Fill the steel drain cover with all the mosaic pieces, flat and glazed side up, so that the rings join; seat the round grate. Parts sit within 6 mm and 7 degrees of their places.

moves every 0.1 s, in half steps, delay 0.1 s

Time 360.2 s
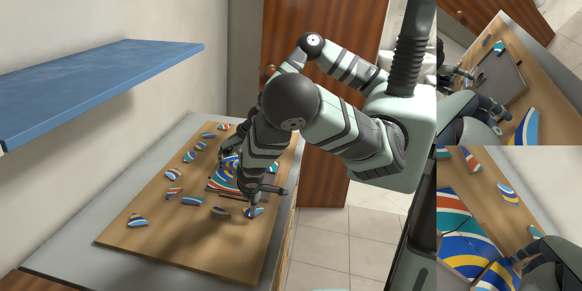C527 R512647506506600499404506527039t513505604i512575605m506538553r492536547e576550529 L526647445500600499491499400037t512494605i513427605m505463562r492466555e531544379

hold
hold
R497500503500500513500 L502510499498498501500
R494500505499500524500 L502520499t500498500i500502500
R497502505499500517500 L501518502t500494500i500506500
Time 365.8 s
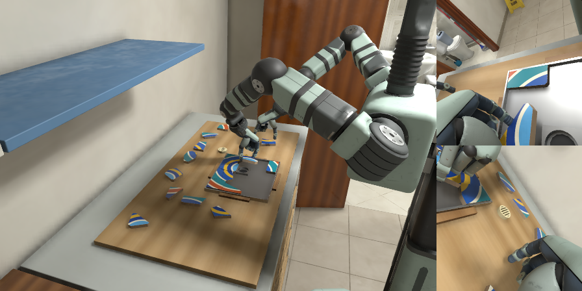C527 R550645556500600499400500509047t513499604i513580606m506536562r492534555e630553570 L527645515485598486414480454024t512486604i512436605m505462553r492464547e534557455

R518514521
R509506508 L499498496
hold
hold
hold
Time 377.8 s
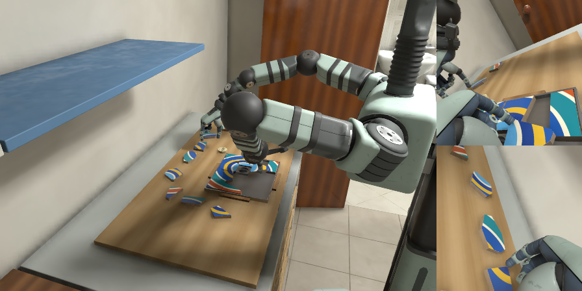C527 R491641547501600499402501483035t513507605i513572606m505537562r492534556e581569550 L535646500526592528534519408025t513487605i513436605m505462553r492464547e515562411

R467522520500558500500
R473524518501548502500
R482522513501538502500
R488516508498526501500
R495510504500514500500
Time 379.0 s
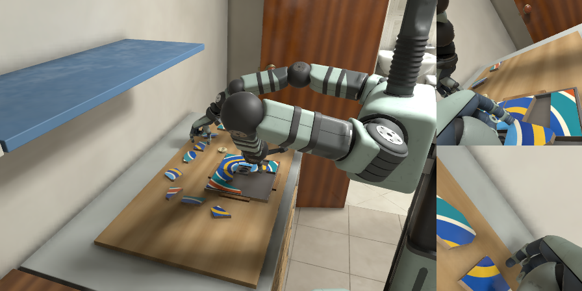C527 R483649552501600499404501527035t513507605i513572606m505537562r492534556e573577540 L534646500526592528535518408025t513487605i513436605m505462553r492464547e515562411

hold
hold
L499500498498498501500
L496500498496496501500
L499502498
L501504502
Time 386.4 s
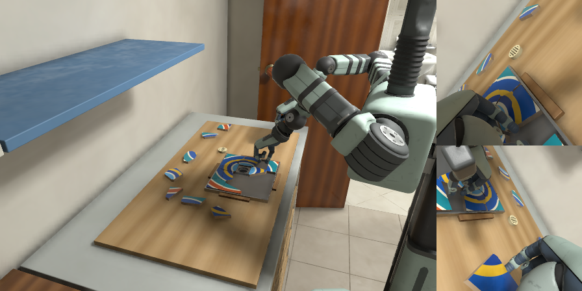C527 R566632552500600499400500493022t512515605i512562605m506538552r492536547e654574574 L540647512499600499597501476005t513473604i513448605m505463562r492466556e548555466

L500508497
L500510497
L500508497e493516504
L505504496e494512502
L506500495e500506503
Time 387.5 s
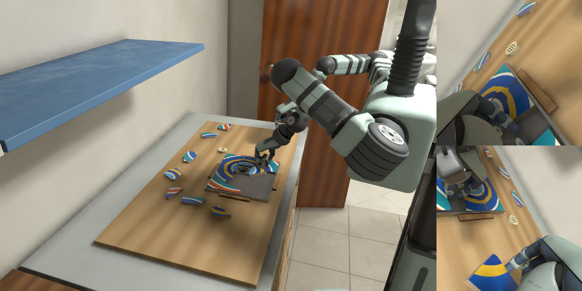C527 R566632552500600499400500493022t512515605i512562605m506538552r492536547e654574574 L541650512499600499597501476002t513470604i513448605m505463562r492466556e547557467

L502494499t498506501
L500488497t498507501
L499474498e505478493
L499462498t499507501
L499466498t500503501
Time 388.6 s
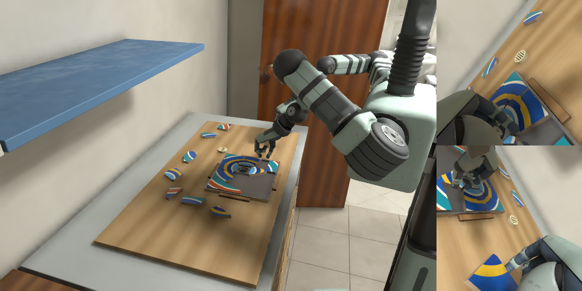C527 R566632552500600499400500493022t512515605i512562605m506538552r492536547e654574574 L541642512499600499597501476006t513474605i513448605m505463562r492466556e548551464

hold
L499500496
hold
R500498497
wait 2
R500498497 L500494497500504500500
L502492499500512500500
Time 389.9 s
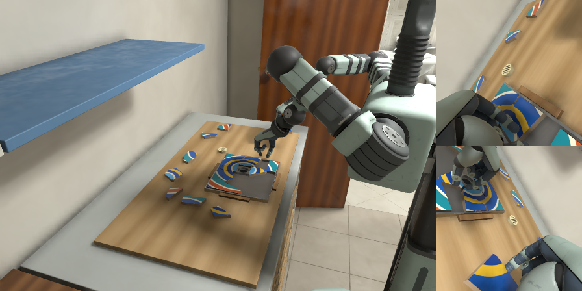C527 R565632552500600499400500493022t512515605i512562605m506538552r492536547e653574574 L541641513499600499582500443006t513474605i513448605m505463562r492466556e541548457

L503512500500550500500
L503518500500546500500
L503522500500538500500
L504522499500526500500
L502516499500516500500e480522488
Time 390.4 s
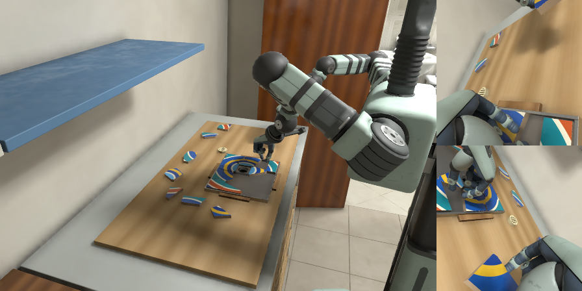C527 R565632552500600499400500493022t512515605i512562605m506538552r492536547e654574574 L542646513499600499555500416006t513474605i513448605m505463562r492466556e532551449

L503514497e485520494
L500512497e494512502
Rt502515497 L500510497
L500508497
L499504498
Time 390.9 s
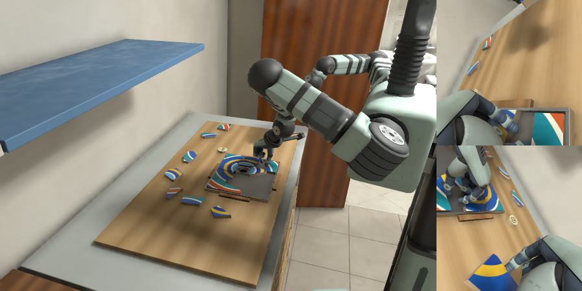C527 R565632552500600499400500493022t512515605i512562605m506538552r492536547e654574574 L542650513499600499552499415005t512474605i513448605m505463562r492466556e531554449

L496500501
hold
L497498500
hold
L499498498
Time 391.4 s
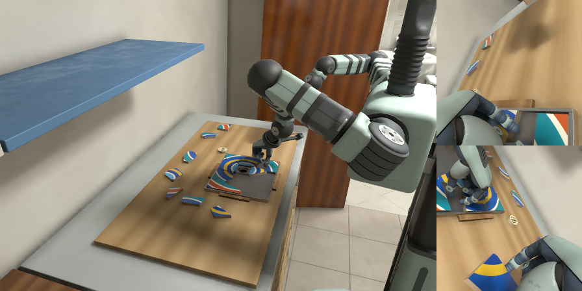C527 R565632552500600499400500493022t513515605i512562605m506538552r492536547e654574574 L541650514499600499552499415005t512474605i513448605m505463562r492466556e530554449

hold
hold
L502494496
L503488495
L505474496
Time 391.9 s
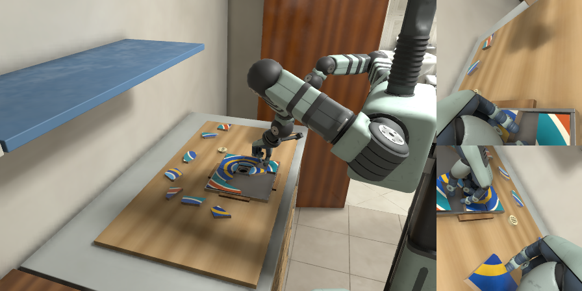C527 R565632552500600499400500493022t513515605i512562605m506538552r492536547e654574574 L541649514499600499552499415005t512474605i513448605m505463562r492466556e530554449

L505462496
L505468496
L502478496
L500488497
hold
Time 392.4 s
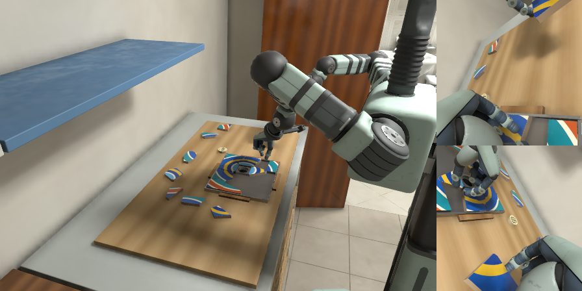C527 R565632552500600499400500493022t513515605i512562605m506538552r492536547e654574574 L541642514499600499552499415005t512474605i513448605m505463562r492466556e532549447

hold
R495500488500502500500 L490494495t500502500i499498500
R489504475500506500500t500515497 L478490492501498502500t500505500i499494500
R477512457500514503500 L456492488503492500500t500509500i499491500
R465520440500520503500 L435498485502488499500t500511500i500489500
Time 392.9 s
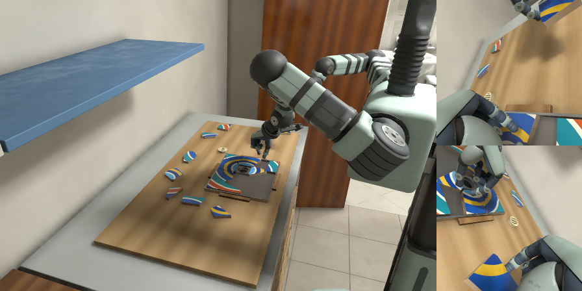C527 R563634547499600499400499498022t512515605i512562605m506538552r492536547e648572575 L536641513499600499555500416012t512478605i513443605m505463562r492466556e530548443

R455526422500526503500e381468499 L418500480500486500500t500512500i500489500
R448530410501532504500e341462482 L403500478500484500500t500512500i500489500
R448526408500534506500e321456455 L397500477500482500500t500512500i500489500
R449520409500532506500e317464427 L398498476500482500500t500512499i500488500
R456520417501528504500e336476408 L401498476500482500500t500510499i500490500
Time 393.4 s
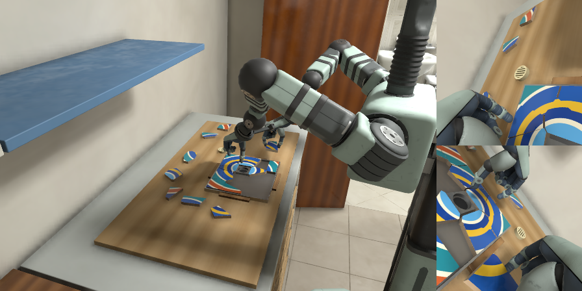C527 R548642525496600500404496526022t512515605i512562605m506538552r492536547e605561566 L510641508500600499567500426038t512495605i513426605m505463562r492466556e523551434

R462522427500524506500e367480398 L398498476500480500500t500506500
R473520449500518503500e411480413 L395498478501480502500
R485516470498512501500e449480436 L395498478500482503500
R497508487 L398504479498482501500
L402510480500482500500
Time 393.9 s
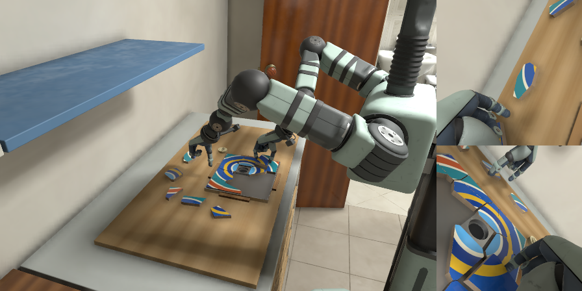C527 R541647513494600501409494540022t512515605i512562605m506538552r492536547e583556546 L480641502500600499580500439048t512502605i512420605m505463562r492466556e520557430

R503500500500500500500 L415518483501484502500
L430522486501486502500
L451520489500490500500
L472514492
L489506496500498503500
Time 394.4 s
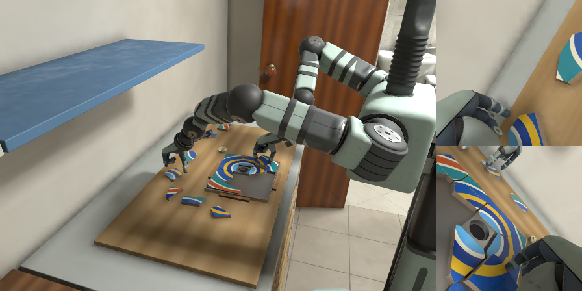C527 R541647513494600501409494540022t512515605i512562605m506538552r492536547e583556546 L462647498500600499586499448048t512502605i512420605m505463562r492466556e518565434

L499502498
hold
hold
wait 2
R503498500
L506496500
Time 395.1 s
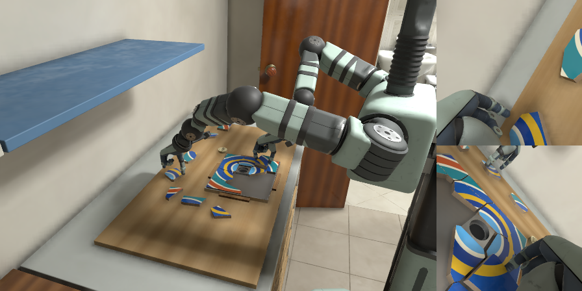C527 R541647513494600501409494540022t512515605i512562605m506538552r492536547e583556546 L462647498499600499586500449048t512502605i512420605m505463562r492466556e518566434

hold
R504498499
hold
hold
R502502499500502500500 L499510498
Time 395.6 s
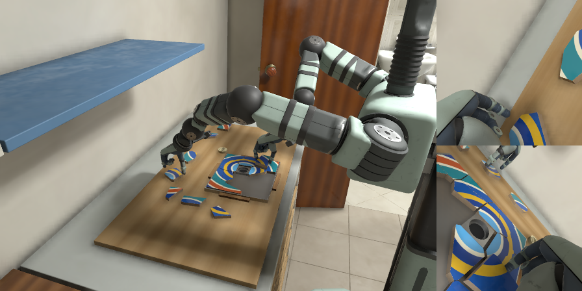C527 R542647513494600501409494540022t512515605i512562605m506538552r492536547e583556546 L462647499499600499586500449048t512502605i512420605m505463562r492466556e518565434

R500506497500504503500 L499520498i500502500
R502508496 L500518497t500496500i500506500
R503506497500502500500 L500512497t500493500i500509500
Lt500490500i500510500
L504498499502500499500t500491500i500505500
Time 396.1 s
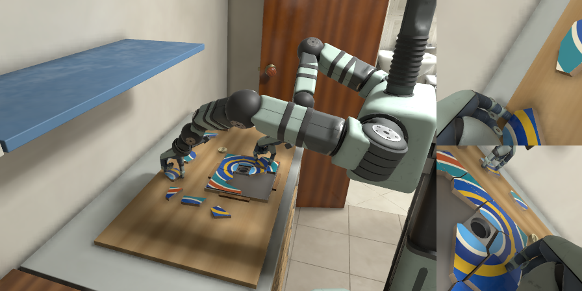C527 R542648513493600501410494542022t512515605i512562605m506538552r492536547e581557545 L462651498499600499586500449037t512496605i512428605m505463562r492466556e518568435

R502500499499500496500 Lt500502500i500501500
R502500499496498493500 L503498500t501497500i501507500m500500499r500500499
R500500500496500493500 Lt501491500i501513499m500500497r500500497
R500500500498500491500 Lt501486500i501514499
Lm500500497
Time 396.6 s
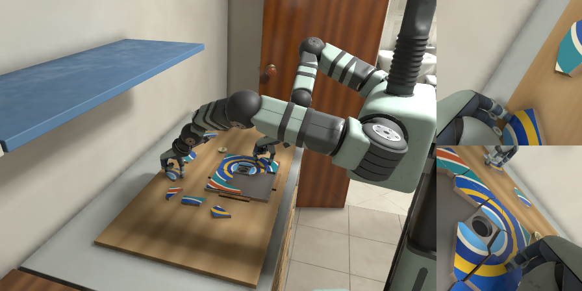C527 R541649513500600498409500542022t512515605i512562605m506538552r492536547e583557547 L462651499500600499586500449036t513495605i513431605m505463560r492466553e518568435

R502498499 Lt500484499i501514499m500500497r500500498
L503494497r500500498
L502488499m500500497r500500498
L502480499
L503474500t501486499i501516498m500500498r500500498
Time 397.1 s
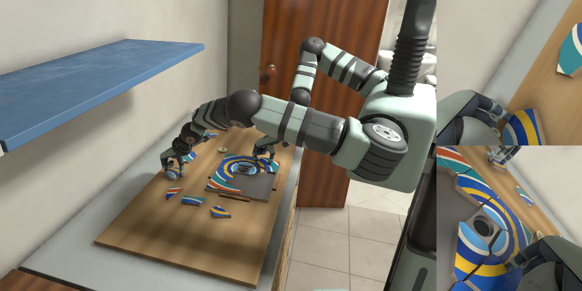C527 R541649513500600498409501542022t512515605i512562605m506538552r492536547e583557547 L462649498500600500586500449035t512494605i513430605m505463556r492466551e518567434

L503474497m500500498
L503478497
L502488499m500499498r500499498
hold
hold
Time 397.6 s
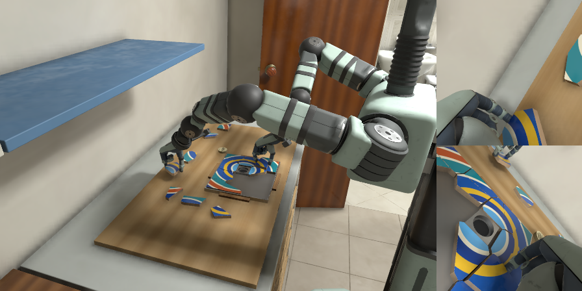C527 R541649513500600498409501542022t512515605i512562605m506538552r492536547e583557547 L462645498500600500586500449035t513494605i512431605m505462553r492465548e518564434

Rt502512498i502489498 L507484499500506500500e498500494
Rt501504500i501496500 L514472498500514500500r500499499
Rt500499500i500501500 L525472495500526500500
L532478494499536498500
Rt499499500i499501500 L540488492497548497500
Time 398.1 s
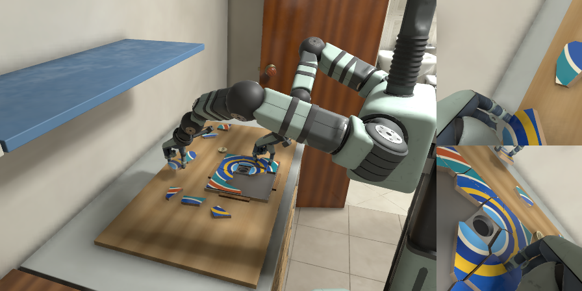C527 R541649513500600498409501542025t512513605i512563605m506538552r492536547e583557547 L466640498500600499575499434036t513494605i512431605m505462553r492464547e518560428

L547496494497556497500
Rt500497500i500503500 L550498494499560498500
R503498500i500504500m500499503r500499503 L552496493499562498500
R503492500i501504500m500499505r500498505 L553496492497562497500
R504486502t501499500r500498507 L554498493497564497500
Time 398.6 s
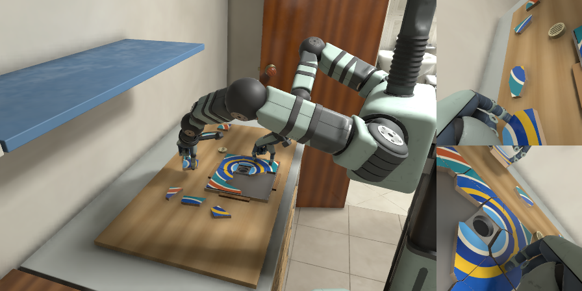C527 R541648513500600498409501542029t512510605i512567606m506537555r492535549e584556547 L480640496501600496527495404036t513494605i512431605m505462553r492464547e517557420

R508478509500498500500m500500505 L553498494497564500500
R514472517500494500500m500500505r500500504 L553498494497562500500e501502507
R524468535500486500500 L554498493496562498500e502504514
R534468553500480500500m500500503 L556498495496562498500e504500523
R544480570500474500500 L554498496496562501500t500485499
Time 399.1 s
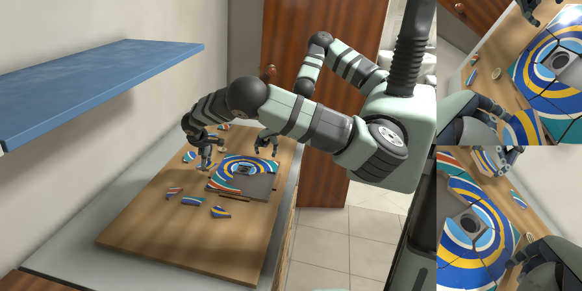C527 R546641520500600499406501533030t512510605i513568606m505537561r492534555e598553558 L494640494499600492466492406036t513494605i512431605m505462553r492464547e518556422

R551492582500470500500 L556498495497564503500
R555498587500468500500e671568578 L554498493497564503500
R556496588500466500500e670574550 L553498492497562503500
R555488590503466500500e657564522 L553500492496562501500
R554478588503466500500e632556501 L552500490497562503500
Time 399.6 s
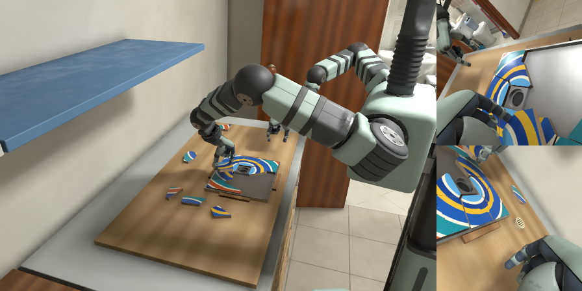C527 R562638547500600499400500500030t512510605i513568606m505537562r492534555e643569575 L510640492491599492415488448035t512494605i512431605m505462553r492464547e522552432

R551476585500468500500 L551502489497560503500
R548476582500468500500 L549506490498558501500
R545480572503472500500 L543516492500550503500
R536482558503478500500 L535522492500542503500
R525488539502484499500 L523520493498530501500
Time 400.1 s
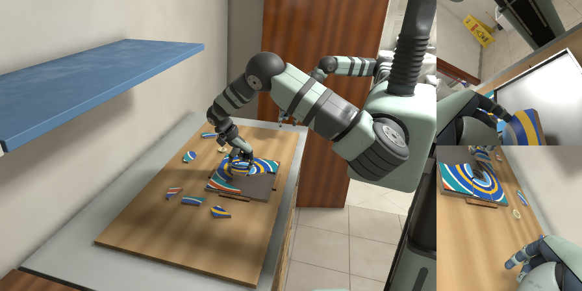C527 R574633567500600499403499475030t512510605i513568606m505537562r492534555e663580572 L521644490486599496401485494035t512494605i512431605m505462553r492464547e530548443

R515492521502490499500 L515516496500518500500
R506496508 L507508496
hold
R502498496500500500500 L502498496500500500500
hold
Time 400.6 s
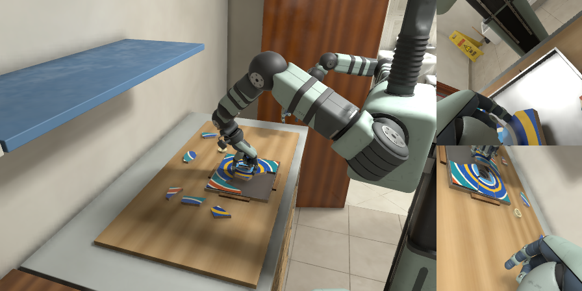C527 R575633569500600499404500472030t512510605i513568606m505537562r492534555e664580572 L522645490486599497401486499035t512494605i512431605m505462553r492464547e531549446

hold
R500498497
hold
R499496496 L499500496
hold
R500498497
hold
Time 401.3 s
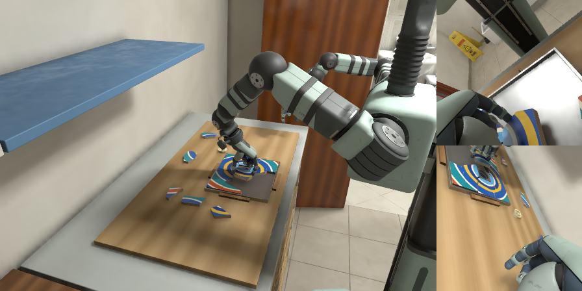C527 R575632569500600499404500472030t512510605i513568606m505537562r492534555e663580572 L522645490486599497401486499035t512494605i512431605m505462553r492464547e531549446

hold
L496502498501500486500
L490506495501498473500
L492508494500498479500
L496506495
L502504499
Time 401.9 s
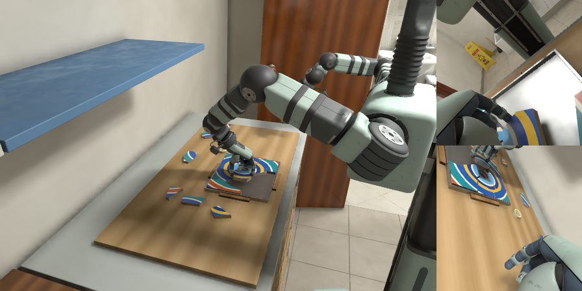C527 R574632569500600499404500472030t512510605i513568606m505537562r492534555e663580572 L521647490500600497400500498035t512494605i512431605m505462553r492464547e526556443

L504504499
L503502503
L500500506t499489499i501511499
L497500505t500496500i501504500
L498500504t501500500i500499500
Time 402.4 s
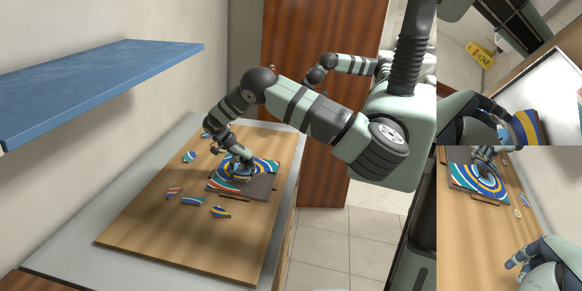C527 R575632569500600499404500472030t512510605i513568606m505537562r492534555e663580572 L521648491499600497400499498036t511495605i512430605m505462553r492464547e526558445

Lt501500500
Lt500501500
Li500499500
Lt500503500i500497500
L500498497i500495500m500501502r500501502
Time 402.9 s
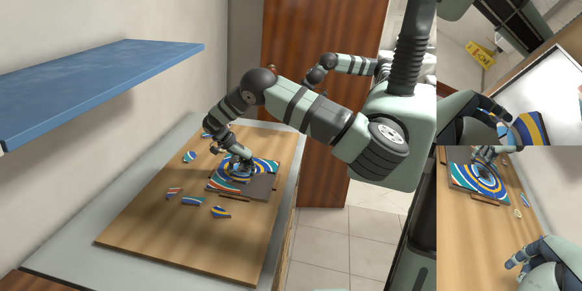C527 R575632569500600499404500472030t512510605i513568606m505537562r492534555e663580572 L521648492499600497400499498039t512497605i512428605m505462553r492464547e526558445

L500496497m500500505r500501504
L500492497t501500500m500500505r500502506
L502488496m500500505r500501505
L500480487500496500500t500499500m500501504r500501504
L495470475500490500500m500501504r500500503
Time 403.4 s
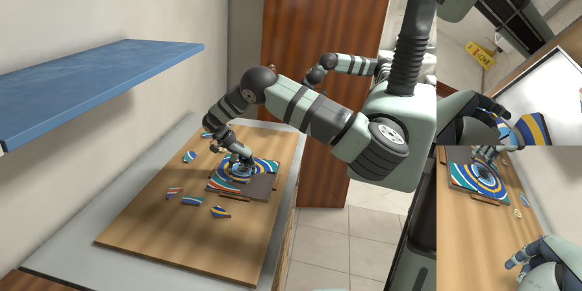C527 R575632569500600499404500472030t512510605i513568606m505537562r492534555e663580572 L520645490499600497400499496042t513498605i512424605m505463560r492466554e526556443

L485468455500482500500
L477472436500474500500
L471482417503464500500
L467492405503458500500e483480399
L466498401500456500500e487488395
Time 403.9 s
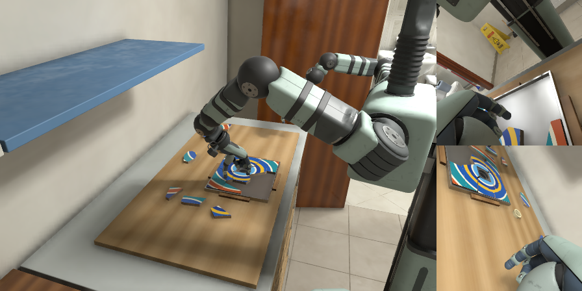C527 R575632569500600499404500472030t512510605i513568606m505537562r492534555e663580572 L514640472500600498405499469042t512498605i512424605m505464562r492466555e522547423

L466496401500454500500
L468488404500452500500
L471484410500450500500
L473482418500448500500
L475482427500446500500
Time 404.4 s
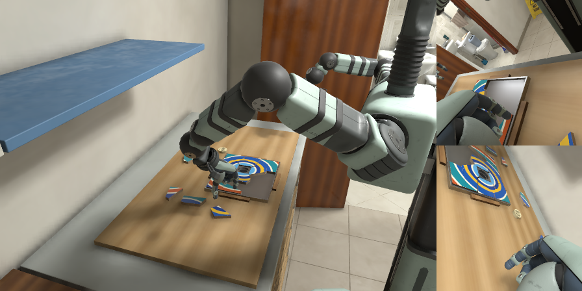C527 R575632569500600499404500472030t512510605i513568606m505537562r492534555e663580572 L505637447501600499430500429042t512498605i512424605m505464562r492466555e525544394

L479484434498444501500
L481486443498442501500
L483488449501440502500
L485490455501438502500
L488490461500438500500
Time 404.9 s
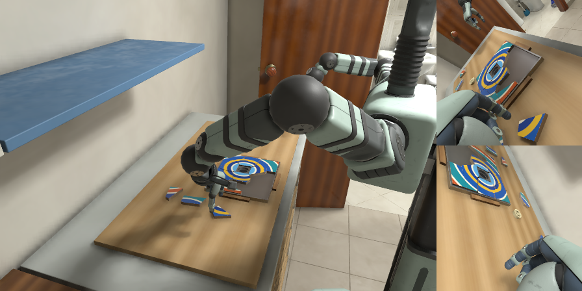C527 R575632569500600499404500472030t512510605i513568606m505537562r492534555e663580572 L499633432500600500480500402042t512498605i512424605m505464562r492466555e536544371

L487490463498442501500e540510445
L490492469498448501500e535508457
L494494474500458500500e526478494
L496496483500470500500e514460520
L497496490498482501500e507468523
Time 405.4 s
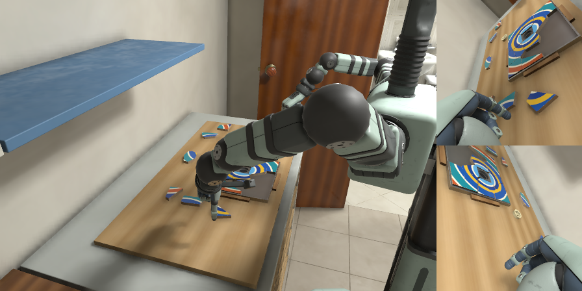C527 R575632569500600499404500472030t512510605i513568606m505537562r492534555e663580572 L496632424500600500525500403042t512498605i512424605m505464562r492466555e544541364

Le503484513
L502498496500498500500
hold
hold
B500500501
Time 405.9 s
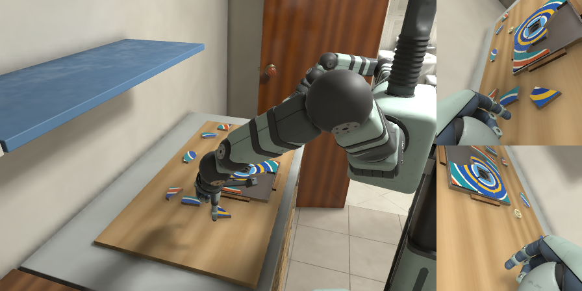C527 R575632569500600499404500472030t512510605i513568606m505537562r492534555e663580572 L496631424500600499529499404042t512498605i512424605m505464562r492466555e545539366

B500503509
B500507524
B500512541
B500516554
B500518562
